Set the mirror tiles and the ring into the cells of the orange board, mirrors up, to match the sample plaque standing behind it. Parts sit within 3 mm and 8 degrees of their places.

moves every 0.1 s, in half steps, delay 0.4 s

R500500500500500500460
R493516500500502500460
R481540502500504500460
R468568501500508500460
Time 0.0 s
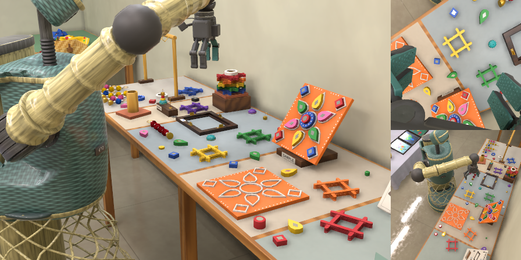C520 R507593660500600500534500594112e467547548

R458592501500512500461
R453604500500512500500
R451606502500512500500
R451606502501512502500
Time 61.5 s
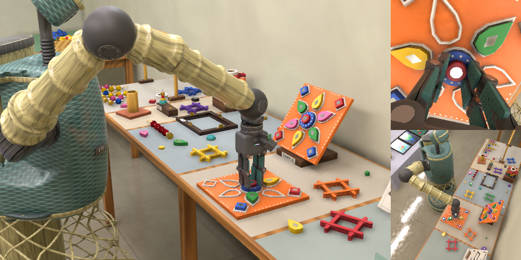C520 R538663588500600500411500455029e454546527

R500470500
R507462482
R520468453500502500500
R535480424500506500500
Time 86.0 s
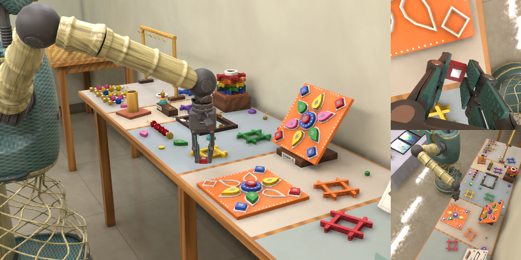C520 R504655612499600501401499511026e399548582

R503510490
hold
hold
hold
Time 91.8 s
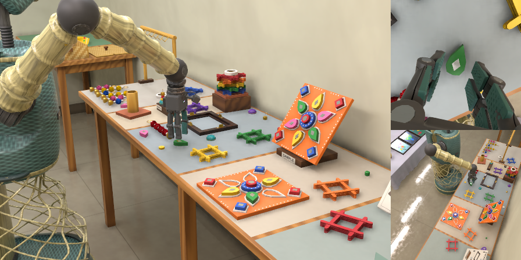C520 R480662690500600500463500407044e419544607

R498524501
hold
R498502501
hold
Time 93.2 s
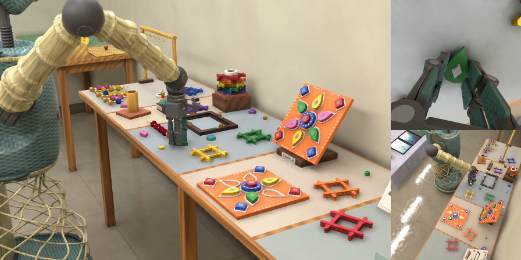C520 R480669690500600500459500409031e422546608

R547458430500450500500
R561476412500442500500
R567488402498440501500
R567492400497440500500
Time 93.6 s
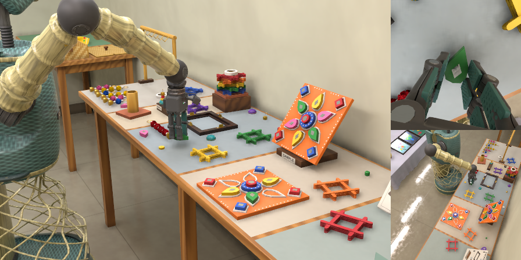C520 R481661689500600500466500406031e419545605

R567494402499440498500
R567496402499440498500
R568498401499438498500
R567500402499438498500
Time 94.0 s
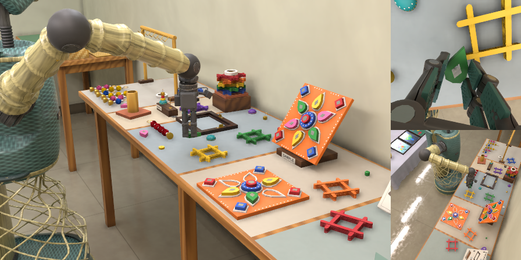C520 R493655670499600501507501400031e415555590

R567500402499440498500
R567502402497440500500
R567506402497438500500
R566506405499440498500
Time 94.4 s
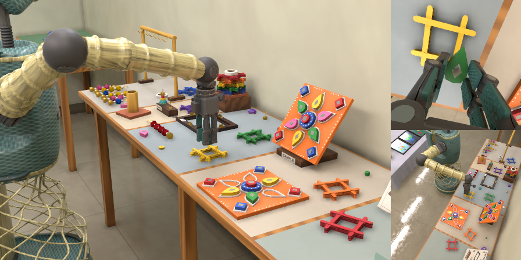C520 R508654648500600501551501414031e414566580

R562508409499444498500
R558510417499448498500
R548518434499456498500
R537524452499464498500
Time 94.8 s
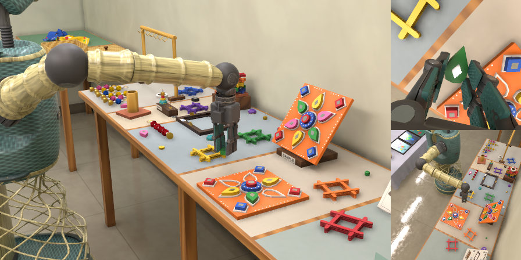C520 R523654626499600500584501446031e416574576

R523522470499474498500
R510518487499484498500
R503510498
R501502502499498498500
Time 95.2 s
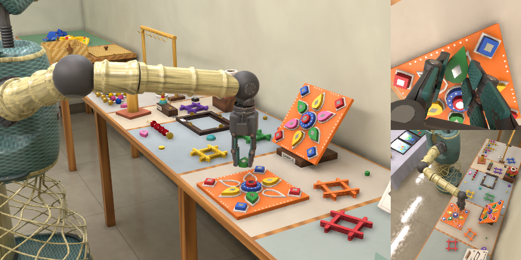C520 R535657608499600501598501482031e421582577

hold
hold
hold
hold
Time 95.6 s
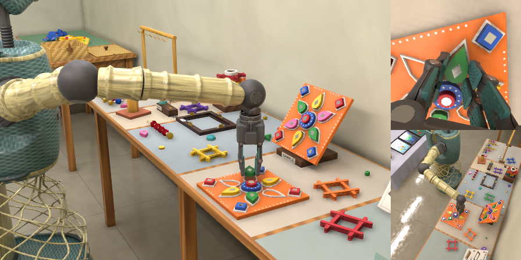C520 R538661603500600500600500495031e423585577

R498496501
R498496504
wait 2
R500498500500500500504
hold
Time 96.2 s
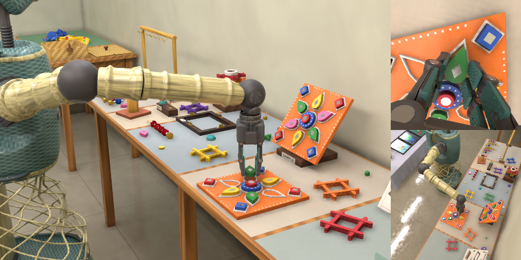C520 R538661603500600500600500495031e423584577

hold
hold
hold
R499510498
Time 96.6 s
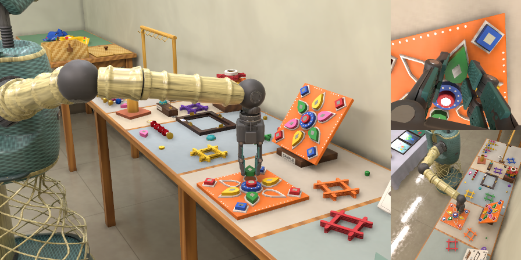C520 R538661604500600500600500495031e423584577

R499522496500502500500
R499524498
R500516500
R498506501
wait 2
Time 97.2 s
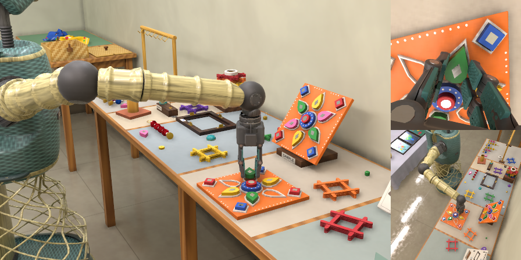C520 R538664603500600500600500495031e423585577

R500500503500500500510
R500500503500500500509
hold
R500498500
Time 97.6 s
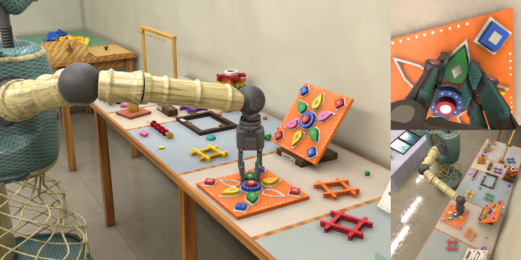C520 R538666603500600500600500494031e423586577

R500494500
R498478501
R495460506
R483452530500504500500
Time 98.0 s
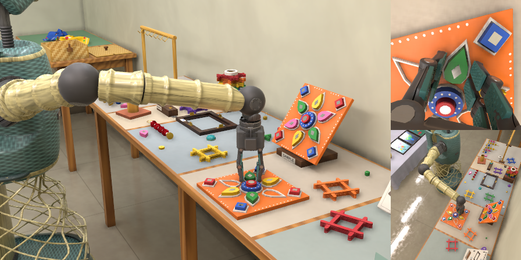C520 R538666603500600500600500494040e423586577

R467452560498508501500
R452464589498510501500
R440476607500512500500
R435484614500514500500
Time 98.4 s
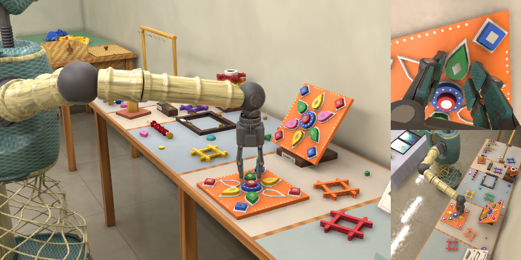C520 R538662603500600500600500494040e422585577

R435486614501514502500
R435486614501512502500
R435486614501512502500
R435486614501514502500
